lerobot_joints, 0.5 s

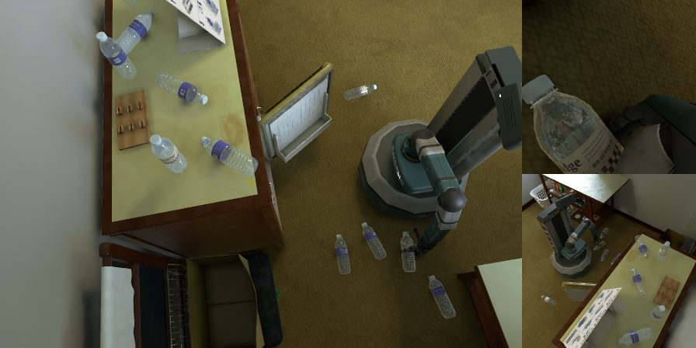R joints -89 64 105 1 -89, 105 450 40, 60 12 -79, -80 13 -59, 74, tips 15 2 125, 22 90 126, 4 92 125. Torso joints 17. Base. Camera 716 630 2001, 7 -36 -93, -99 11 -12
{"j1.pos": -88.6, "j2.pos": 64.1, "j3.pos": 104.9, "j4.pos": 1.1, "j5.pos": -89.4, "grip.pos": 77, "thumb_x.pos": 15.2, "thumb_y.pos": 1.6, "thumb_z.pos": 124.8, "index_x.pos": 21.7, "index_y.pos": 90.2, "index_z.pos": 125.5, "middle_x.pos": 3.8, "middle_y.pos": 91.6, "middle_z.pos": 125.0, "t1.pos": 17.0, "forward.pos": 0.0, "left.pos": 0.0, "turn_left.pos": 0.0}

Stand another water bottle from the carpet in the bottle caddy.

{"j1.pos": -88.0, "j2.pos": 64.9, "j3.pos": 104.4, "j4.pos": 0.7, "j5.pos": -90.0, "grip.pos": 64, "thumb_x.pos": 15.4, "thumb_y.pos": 6.7, "thumb_z.pos": 124.7, "index_x.pos": 20.8, "index_y.pos": 81.5, "index_z.pos": 125.4, "middle_x.pos": 3.8, "middle_y.pos": 82.6, "middle_z.pos": 125.0, "t1.pos": 16.8, "forward.pos": -0.1, "left.pos": 0.0, "turn_left.pos": 0.0}
